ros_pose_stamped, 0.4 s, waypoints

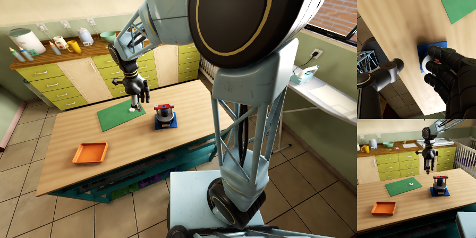R 519 391 281, 0 0 -100, 99 -12 0, 41, tips 0 -36 176, 30 28 178, 0 28 178, -30 28 178. Camera 15 201 784, 61 -2 -79, -4 -100 0
pose: {position: {x: 0.5186, y: 0.3915, z: 0.2815}, orientation: {x: -0.750, y: -0.662, z: -0.001, w: 0.002}}
gripper: {position: 0.0405}
thumb: {thumb_x: 0.0000, thumb_y: -0.0361, thumb_z: 0.1758}
index: {index_x: 0.0303, index_y: 0.0277, index_z: 0.1778}
middle: {middle_x: 0.0000, middle_y: 0.0277, middle_z: 0.1778}
ring: {ring_x: -0.0303, ring_y: 0.0277, ring_z: 0.1778}

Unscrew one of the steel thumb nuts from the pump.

pose: {position: {x: 0.5398, y: 0.3723, z: 0.2742}, orientation: {x: -0.854, y: -0.520, z: -0.001, w: 0.002}}
gripper: {position: 0.0238}
thumb: {thumb_x: 0.0000, thumb_y: -0.0213, thumb_z: 0.1727}
index: {index_x: 0.0303, index_y: 0.0220, index_z: 0.1767}
middle: {middle_x: 0.0000, middle_y: 0.0220, middle_z: 0.1767}
ring: {ring_x: -0.0303, ring_y: 0.0220, ring_z: 0.1767}
